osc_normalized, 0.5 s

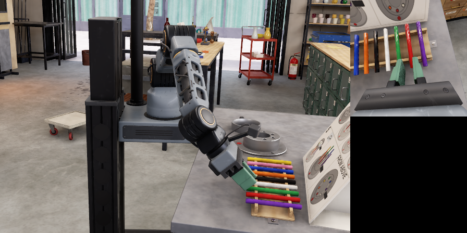R 270 -593 912, 69 -14 -71, -20 -98 0, 20. Base. Camera 60 -1481 1330, 3 96 -28, 100 -2 3

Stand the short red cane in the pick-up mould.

[0.005, -0.025, -0.056, 0.000, 0.000, 0.000, 0.56, 0.000, 0.000, 0.000]
